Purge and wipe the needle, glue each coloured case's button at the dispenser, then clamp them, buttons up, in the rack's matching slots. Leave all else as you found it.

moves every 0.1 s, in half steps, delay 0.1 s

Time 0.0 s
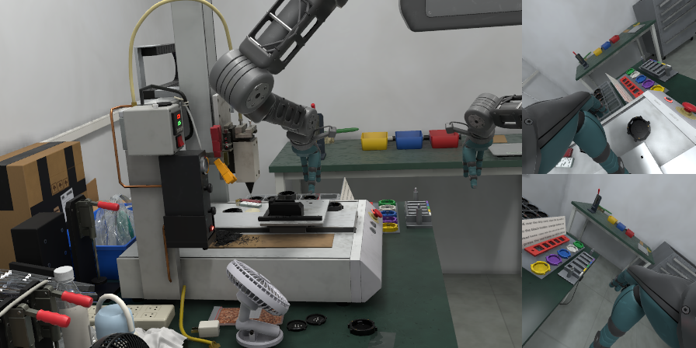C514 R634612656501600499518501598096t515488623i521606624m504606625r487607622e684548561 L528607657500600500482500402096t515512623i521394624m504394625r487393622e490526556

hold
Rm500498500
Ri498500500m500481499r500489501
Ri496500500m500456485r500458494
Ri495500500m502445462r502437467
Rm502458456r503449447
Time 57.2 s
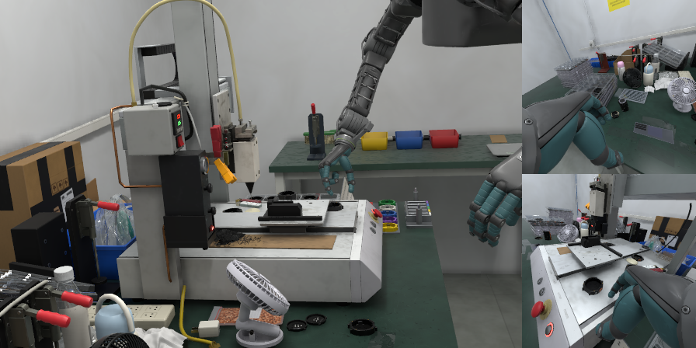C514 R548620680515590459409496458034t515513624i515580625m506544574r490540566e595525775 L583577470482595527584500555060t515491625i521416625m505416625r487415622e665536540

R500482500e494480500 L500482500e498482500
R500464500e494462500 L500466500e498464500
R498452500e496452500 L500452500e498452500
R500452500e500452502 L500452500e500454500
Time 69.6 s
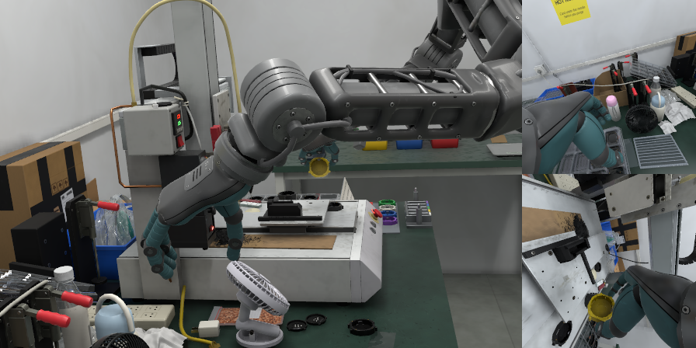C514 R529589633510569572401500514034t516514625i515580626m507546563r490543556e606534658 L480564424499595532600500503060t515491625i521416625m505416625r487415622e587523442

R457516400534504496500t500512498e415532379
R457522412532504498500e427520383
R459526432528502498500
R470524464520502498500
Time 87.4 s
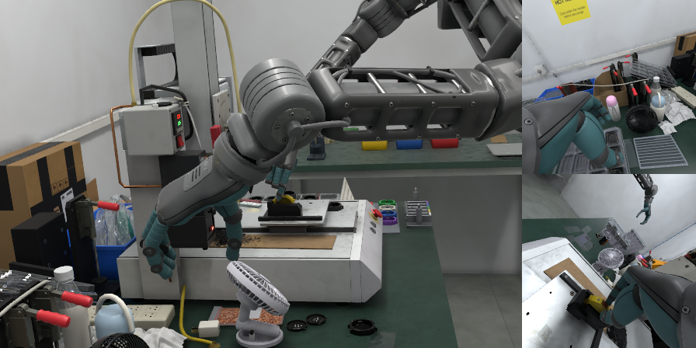C514 R504602617473596498484493401002t515534625i516559626m507543574r490540566e579499672 L480564424499595532600500503060t515491625i521416625m505416625r487415622e587523442

Rt500505498i501494498m500500497r500500497
R500500500
R500490500t500508498i501493498m500500497r500500497
R500476500m500500497r500500497
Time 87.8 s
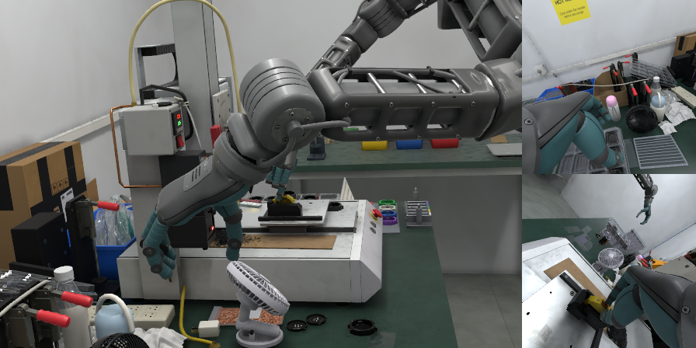C514 R504602617473596498484493401001t515535624i516558626m507543571r490540563e579498672 L480564424499595532600500503060t515491625i521416625m505416625r487415622e587523442

R500464500t501508498m500500497
R502460502m500500497r500501497
R514462508500498500500
R530470518
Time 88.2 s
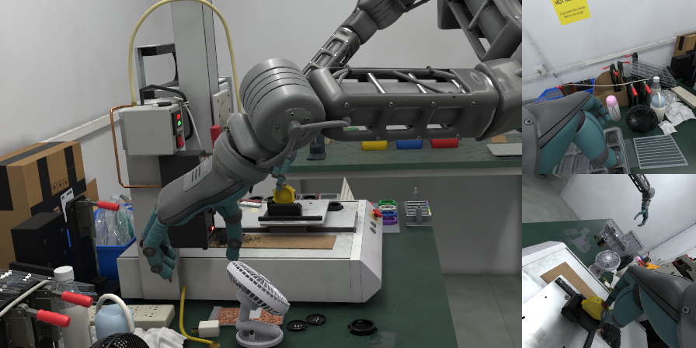C514 R505594618473596498485494401001t515535624i516559626m507543568r490541560e580492676 L480564424499595532600500503060t515491625i521416625m505416625r487415622e587523442

R556484535500494500500m500501498
R579496549500492500500
R593502555500490498500
R591502553498490498500
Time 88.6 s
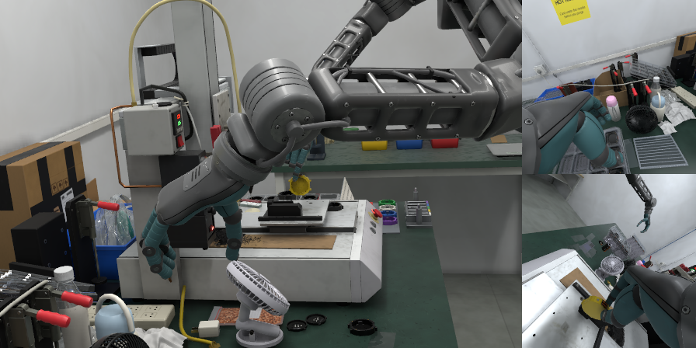C514 R520592626473596497489494401001t515535624i516559626m507545566r490541559e592488684 L480564425499595533600500503060t515491625i521416625m505416625r487415622e587523442

R568500541
R546502530500496500500
R522500514
hold
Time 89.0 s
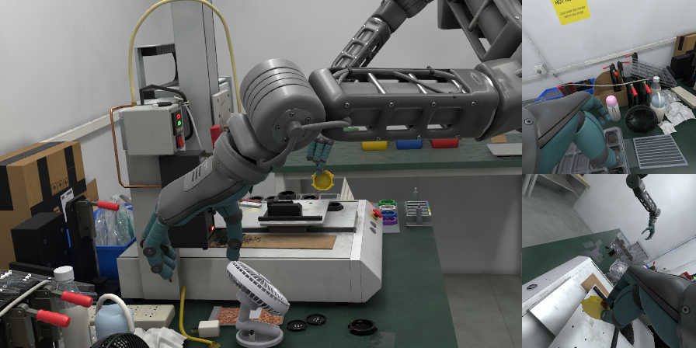C514 R531592633473596496493493400001t515535624i516559626m507545566r490541559e602487689 L480564424499595533600500503060t515491625i521416625m505416625r487415622e587523442

R500500500
hold
L502500500
R502500500 B501494498
B504483494
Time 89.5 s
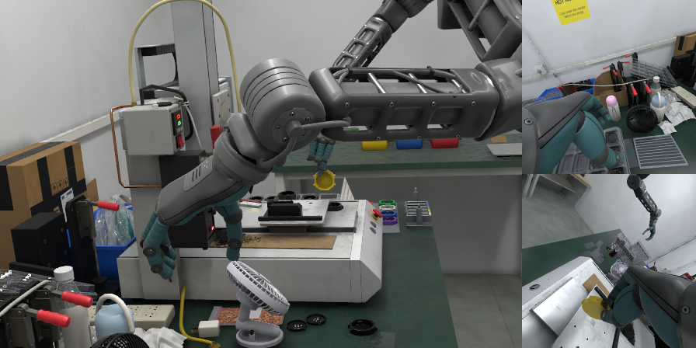C514 R531592633474596495493493400001t515535624i516559626m507545566r490541559e602487689 L480563425499595532600500503060t515491625i521416625m505416625r487415622e587523443

B509471490
B512460486
B515450482
B518442479
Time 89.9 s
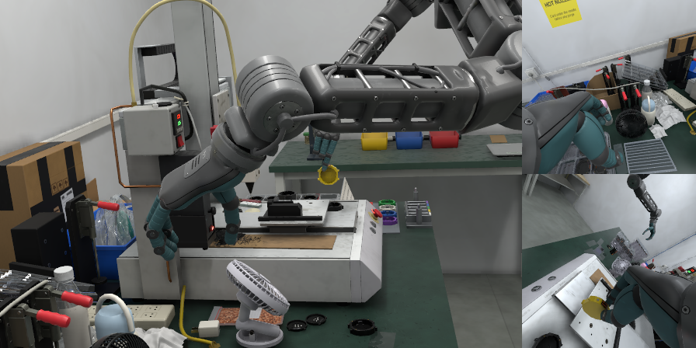C514 R537592651474596497489494401001t515535624i516559626m507545566r490541559e610487705 L479563445501595532600500499060t515491625i521416625m505416625r487415622e586523459

B521438478
B522436477
B523436477
B524438477
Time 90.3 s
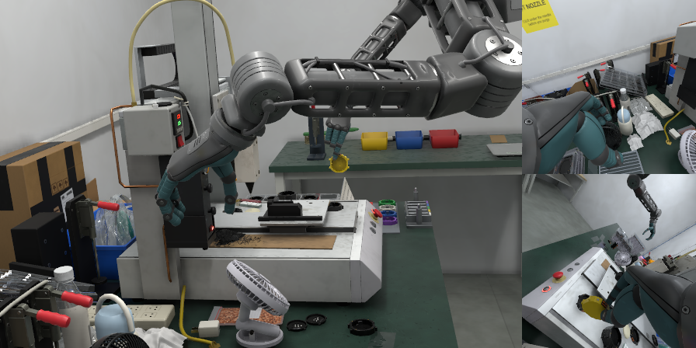C514 R548592683473596498483494402001t515535624i516559626m507545566r490541559e624487731 L476564481503595532600500493060t515491625i521416625m505416625r487415622e584523488

B523444479
L498498498 B521451482
B518460485
B514470489
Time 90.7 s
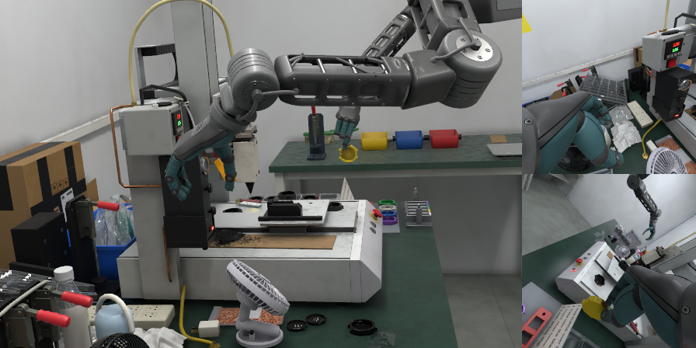C514 R556592710473596500477494403001t515535624i516559626m507545566r490541559e635487753 L474564512504595532599500488060t515491625i521416625m505416625r487415622e582523512

B508481493
hold
hold
hold
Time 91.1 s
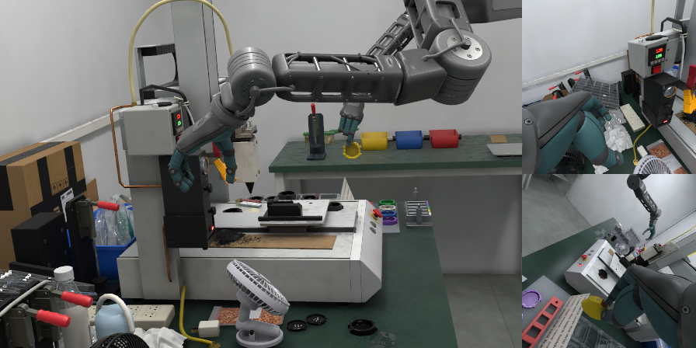C514 R559592715473596500476493403001t515535624i516559626m507545566r490541559e638487758 L474564518505595532599500486060t515491625i521416625m505416625r487415622e582523518

hold
hold
hold
R504502500
R524514496500498498500
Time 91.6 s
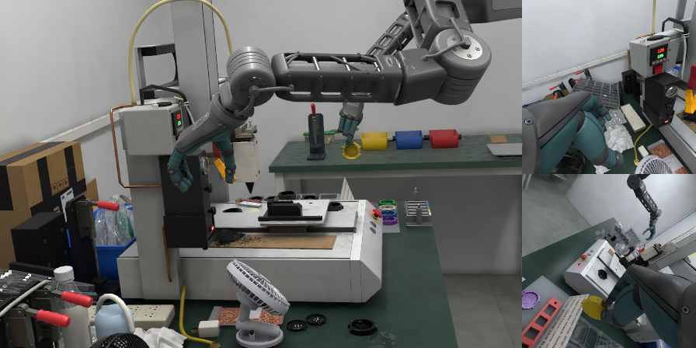C514 R559592715473596500476494403001t515535624i516559626m507545566r490541559e638487758 L473564518505595532599500486060t515491625i521416625m505416625r487415622e582523518

R550530493498498496500
R574546489498496492500
R588554487498496490500
R594556485498494490500
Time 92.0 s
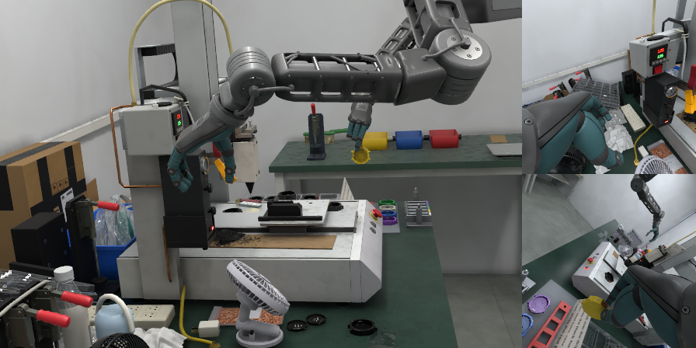C514 R570599713477597499478494403001t515535624i516559626m507545566r490541559e644490758 L474564518505595532599500486060t515491625i521416625m505416625r487415622e582523518

R594556487496496492500
R594556487496496492500
R592558487498496490500
R584560489498494492500
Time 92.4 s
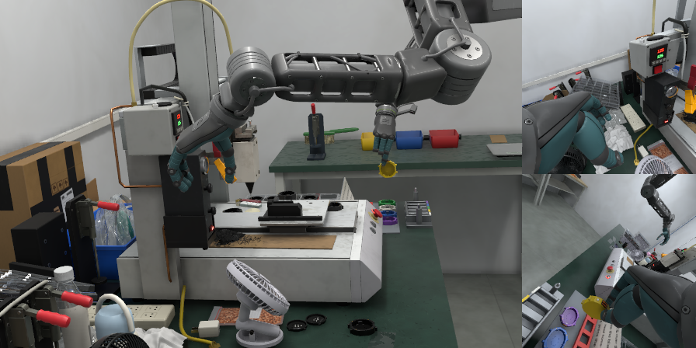C514 R589611710483598496481492402001t515535624i516559626m507545566r490541559e651496757 L474564518505595532599500486060t515491625i521416625m505416625r487415622e582523518

R572564489498496492500
R556570491498498494500
R538570492500498496500
R524558496500498498500
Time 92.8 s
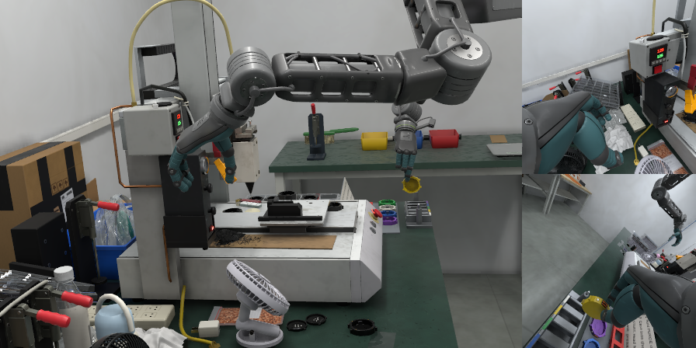C514 R603624708488599494483492402001t515535624i516559626m507545566r490541559e653504753 L474564518505595532599500486060t515491625i521416625m505416625r487415622e582523518

R514540498
R508520500
hold
hold
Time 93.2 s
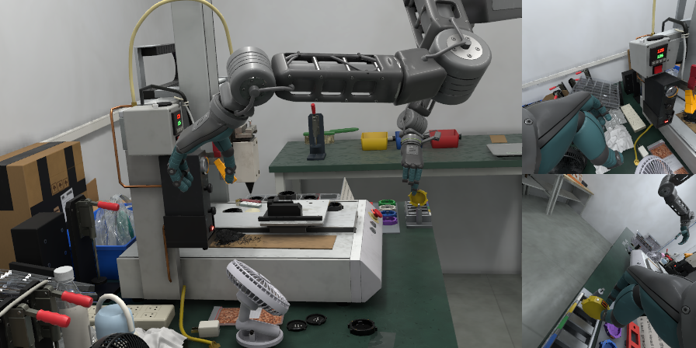C514 R606632707489599494483492402001t515535624i516559626m507545566r490541559e653508751 L474564518505595532599500486060t515491625i521416625m505416625r487415622e582523518

hold
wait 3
R500502502
R500506506
R500508508
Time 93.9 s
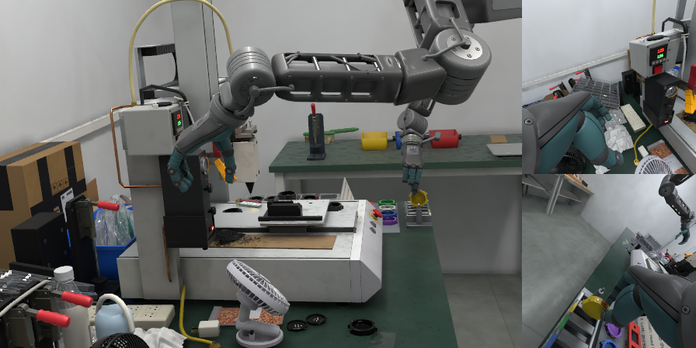C514 R606632708489599494484492402001t515535624i516559626m507545566r490541559e653508751 L473564518505595532599500486060t515491625i521416625m505416625r487415622e582523518

R502510508500500502500
R502510504
R502510500
R498510496
